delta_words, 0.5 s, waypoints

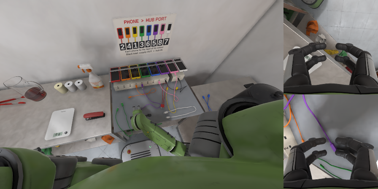R -37 725 273, -10 85 52, 15 53 -84, 21, tips 18 -18 131, 18 18 130, -18 19 130, -18 -18 130. L -572 636 -41, 0 100 0, -55 0 -84, 21, tips 18 18 131, 18 -18 130, -18 -19 130, -18 19 131. Base. Camera 739, 0 85 53, 100 0 0

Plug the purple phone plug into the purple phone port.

R right 13 up 12 near 4 tipnear 21 tipright 5 close 1t500504498i500498499m500498498r500505497 L right 0 close 1t500499499i500500500m500500500r500500500 B500500500
